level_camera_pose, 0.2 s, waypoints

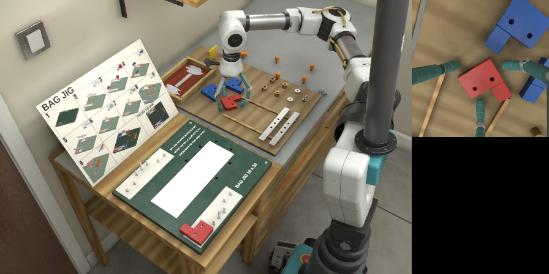R 78 978 1080, -1 100 0, 67 1 74, 78, tips 0 -45 199, 39 23 200, -39 23 199. Base. Camera 1004, -1 73 68, 100 1 0
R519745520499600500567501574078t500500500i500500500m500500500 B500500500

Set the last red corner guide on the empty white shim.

R519745521500600500566501575064t500504500i495497499m505497500
